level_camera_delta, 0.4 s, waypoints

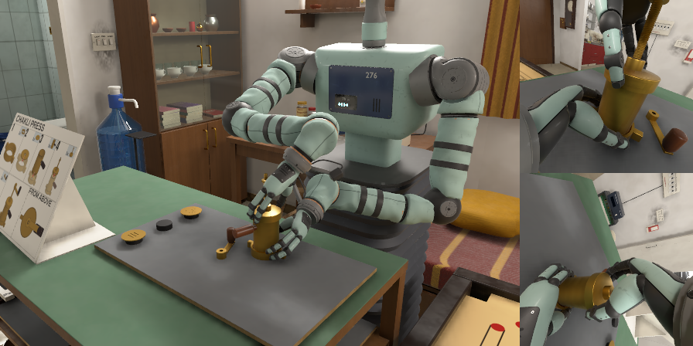R 11 381 852, -30 91 29, -70 0 -71, 59, tips 12 4 105, 20 76 105, 5 76 105. L 16 465 854, -84 51 -16, -18 1 98, 60, tips 13 0 106, 21 -71 106, 6 -76 106. Base. Camera 494, 0 32 95, 100 1 0

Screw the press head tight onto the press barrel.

R500499501499471500505t500497500i500503500m500502500 L500502499502500500485t506467498i495514499m501518497
